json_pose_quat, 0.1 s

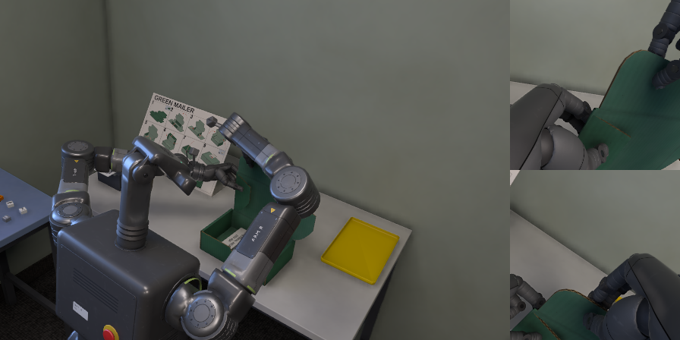R 592 54 290, 18 1 -98, 98 0 18, 0, tips 14 40 124, 21 52 126, 5 52 125, -10 43 56, -22 42 51. L 588 81 189, 8 -91 -40, -98 -1 -18, 2, tips 16 -38 123, 22 -56 125, 5 -54 124, -10 -43 57, -22 -41 52. Base. Camera -464 -601 1016, 73 45 -52, 57 -81 10
{"right": {"position": [0.592, 0.054, 0.290], "rotation": [0.060, 0.704, 0.705, 0.064], "gripper": 0.000, "thumb": [0.014, 0.040, 0.124], "index": [0.021, 0.052, 0.126], "middle": [0.005, 0.052, 0.125], "ring": [-0.010, 0.043, 0.056], "little": [-0.022, 0.042, 0.051]}, "left": {"position": [0.588, 0.081, 0.189], "rotation": [0.329, 0.558, -0.623, 0.438], "gripper": 0.002, "thumb": [0.016, -0.038, 0.123], "index": [0.022, -0.056, 0.125], "middle": [0.005, -0.054, 0.124], "ring": [-0.010, -0.043, 0.057], "little": [-0.022, -0.041, 0.052]}, "base": [0.000, 0.000, 0.000]}

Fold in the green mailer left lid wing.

{"right": {"position": [0.593, 0.054, 0.283], "rotation": [0.060, 0.704, 0.705, 0.061], "thumb": [0.018, 0.069, 0.110], "index": [0.020, 0.036, 0.118], "middle": [0.005, 0.038, 0.117], "ring": [-0.010, 0.044, 0.056]}, "left": {"position": [0.587, 0.082, 0.188], "rotation": [0.330, 0.559, -0.624, 0.436], "gripper": 0.000, "thumb": [0.016, -0.040, 0.122], "index": [0.023, -0.055, 0.124], "middle": [0.005, -0.053, 0.123], "ring": [-0.010, -0.042, 0.057], "little": [-0.021, -0.041, 0.052]}}
